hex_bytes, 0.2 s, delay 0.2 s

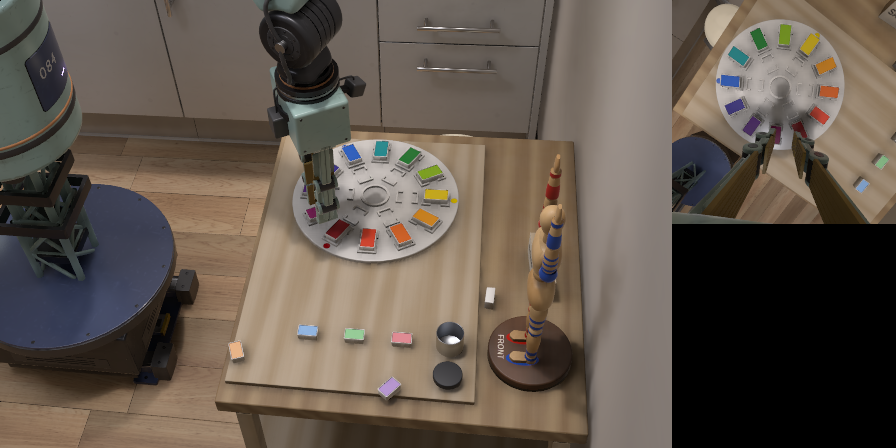R -91 1054 984, 0 100 0, 35 0 -94, 33. Camera 1129, -5 75 66, 100 6 0

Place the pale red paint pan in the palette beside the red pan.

88EA7A7D38057F393CCFA
